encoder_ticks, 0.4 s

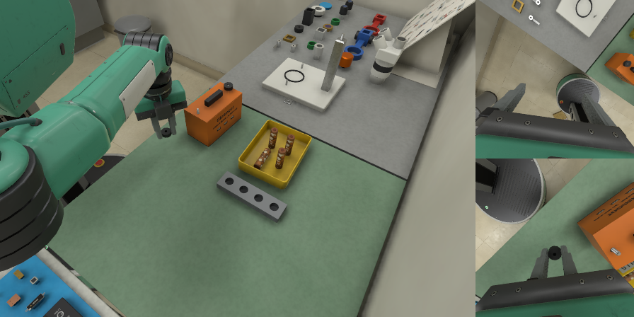R joints 95 26 -101 121 -90 80 -32, 432 -40 71, 0 0 -100, 81 59 0, 24. L joints 119 71 -93 110 108 -109 42, 479 404 304, 0 0 -100, 0 -100 0, 110. Torso joints 534. Camera 686 -494 582, -10 62 -78, 98 19 3
3129,2340,901,3419,1020,2962,1686,24,3404,2850,986,3295,3275,807,2525,110,534

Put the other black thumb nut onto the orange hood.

3179,2303,968,3338,1114,3020,1052,14,3405,2849,987,3294,3277,805,2525,110,532
